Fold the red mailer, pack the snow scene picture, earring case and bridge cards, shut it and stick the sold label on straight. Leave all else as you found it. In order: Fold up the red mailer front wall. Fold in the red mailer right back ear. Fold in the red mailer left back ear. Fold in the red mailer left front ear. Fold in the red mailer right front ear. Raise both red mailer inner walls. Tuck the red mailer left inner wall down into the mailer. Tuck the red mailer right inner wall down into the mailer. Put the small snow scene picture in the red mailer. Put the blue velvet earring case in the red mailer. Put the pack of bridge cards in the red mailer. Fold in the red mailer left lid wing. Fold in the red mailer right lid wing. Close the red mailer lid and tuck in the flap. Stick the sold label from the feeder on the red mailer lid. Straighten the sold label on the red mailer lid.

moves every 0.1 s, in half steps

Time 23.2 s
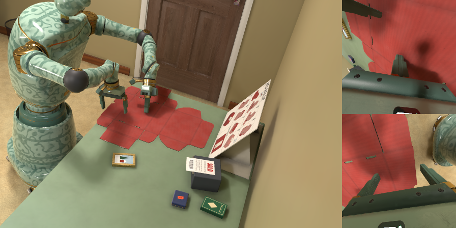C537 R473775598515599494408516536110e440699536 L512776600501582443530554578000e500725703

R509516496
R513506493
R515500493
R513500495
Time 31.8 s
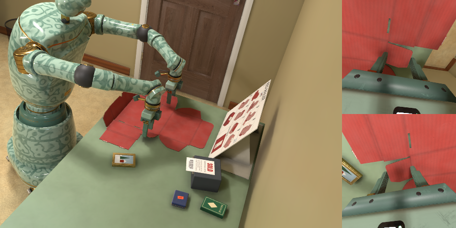C537 R515768558497599490535510593061e447699547 L542770627503599510536490593060e500708683

R506478519500500500500 L493478483500500500500
R506478519513500495497 L493478483487500505497
R506480519521498492500 L492480481477500509500
R509482523525498491496 L490480480475502509497
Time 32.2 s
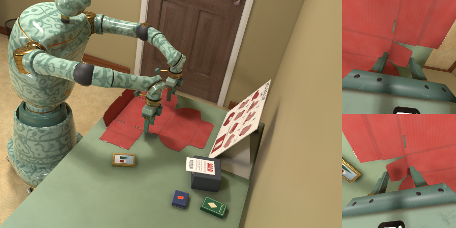C537 R516763560500600497535503594056e447697547 L541765625501600502536498593056e500706683

R513478536527500491500 L485478466474502511500
R518480551529500490489 L480478451472500512489
R521488557529500490500 L477486443472500512500
R521508555529500492490 L479504445474500513490
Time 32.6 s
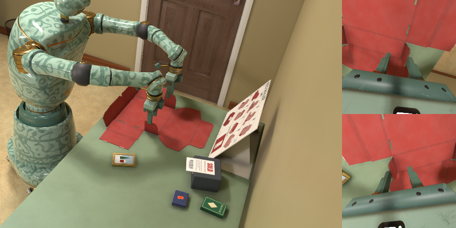C537 R518757568506599512535487593046e446696545 L538759618496599486536514592046e500706685

R518526551527500493500 L480524451478500511500
R514542542523500493494 L484540458480500510494
R510558531519500494500 L488556470483500509500
R508564519515500495500 L495564483487500507500
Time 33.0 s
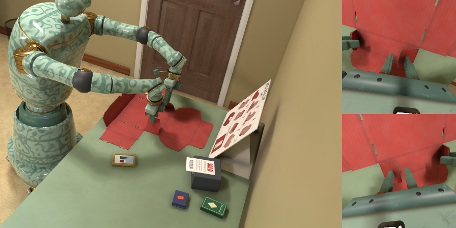C537 R522765577511595529534469589030e446703544 L535766608488595472534531589030e501712684

R508536519513500493500 L492536481487500505500
R502530518509500494500 L491530485488500502500
R502528512506500497500 L493528487
R503520506 L497522494
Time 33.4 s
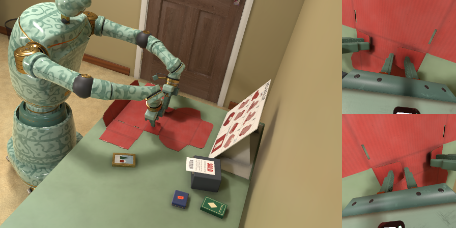C537 R523771580513593534533463587030e446708543 L534772605487593466534537587030e500718684

R500508502
L498502500
hold
hold
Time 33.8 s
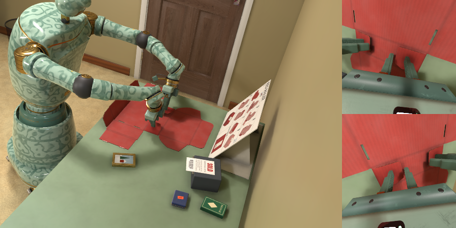C537 R523771580514593534532463587030e446709543 L534773605487593466534537587030e500718684

R492470481489500504506 L508468519511498496506e502468502
R484440460478500511505 L516440540521498492505e503442504
R477432447473500509500 L519434555525500491500
R475446446477500509491 L517450558523500493491
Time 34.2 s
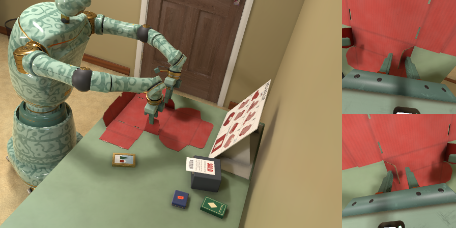C537 R520761572509598520534478591026e446701544 L537763614492597479535523591026e501710685

R477446456485500507500 L512448551515500495500
R479438474 L502438540507500496497
R480452492496500501500 L489448529
R483476507496500501507 L480472524502500500492
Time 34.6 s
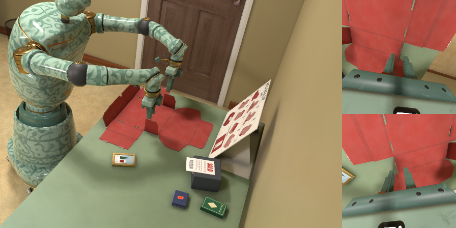C537 R516751567507599515534484592030e442694541 L537752621494598483535518592015e501702691

R475496540494500501500 L450492538502500498500
R461502569490502500507e495464507 L420496560501500496494
R451502581486502501500 L400494573499498494500
R453508574488500500503 L397496575501498494492
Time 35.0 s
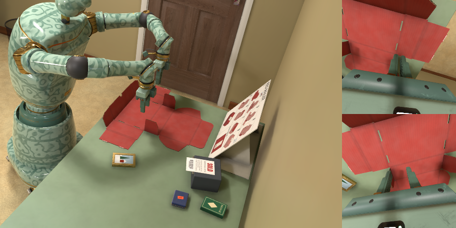C537 R508752581506600507535491593043e441687542 L520751634499599483535516592000e500700709

R470522547490500500500 L398500571501500496500
R484538522492500500507 L397504567501500496500
R488572511489500498500 L393512560498500492500
R487602507487500496500 L394520549498502488500
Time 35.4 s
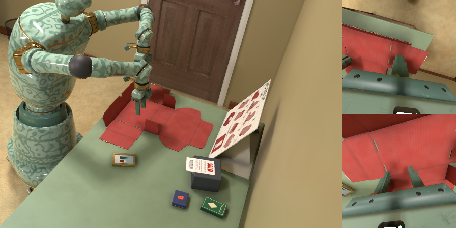C537 R504760585507600500536497593050e443688545 L502752646504598483535514592000e495698727

R491590504 L400526542496502489500
R496556501 L417526533496502489500
R498532500500498498500 L447518521
R498524498 L477518509500500498500
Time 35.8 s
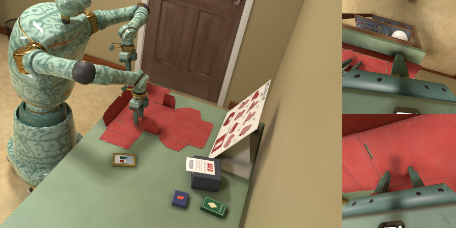C537 R503775586509600497535500594049e446695546 L484757653512597480538514592000e492700735

R498516498 L504544497
R498516498 L517566493
L515550495
L506518499
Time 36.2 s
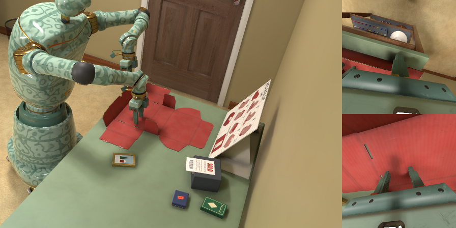C537 R503775586509600497535499594050e445695545 L486767652512597480537514592000e493706734

hold
hold
L502500498
hold
L511510496
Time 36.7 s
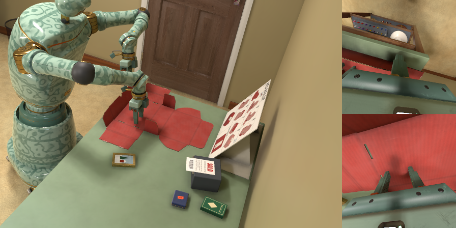C537 R503775586509600497535499594050e445695545 L486767652512597480538514592000e493706733

L531528492500502498500
L553530488
L568514485
L569494476
